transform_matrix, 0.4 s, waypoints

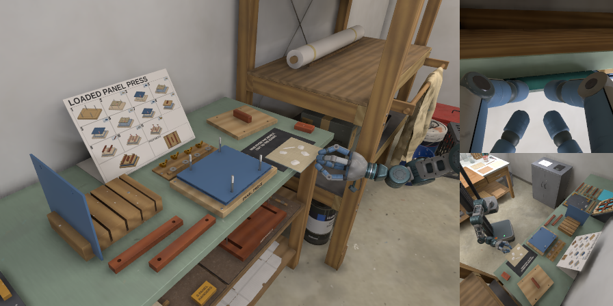R 219 -767 14, 74 -67 0, 48 53 70, 30, tips 0 -24 157, 25 0 158, 0 25 157, -24 0 158. Base. Camera 881 43 666, -29 -79 -54, -94 33 2
matrix: 0.468 0.477 0.744 0.219 0.521 0.531 -0.668 -0.767 -0.714 0.700 0.000 0.014; gripper: 0.030; thumb: 0.000 -0.024 0.157; index: 0.025 0.000 0.158; middle: 0.000 0.025 0.157; ring: -0.024 0.000 0.158
base: 0.000 0.000 0.000

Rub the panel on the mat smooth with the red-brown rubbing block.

matrix: 0.446 0.497 0.744 0.228 0.577 0.476 -0.664 -0.750 -0.684 0.725 -0.074 0.069; gripper: 0.068; thumb: 0.000 -0.048 0.157; index: 0.049 0.000 0.158; middle: 0.000 0.049 0.157; ring: -0.048 0.000 0.158
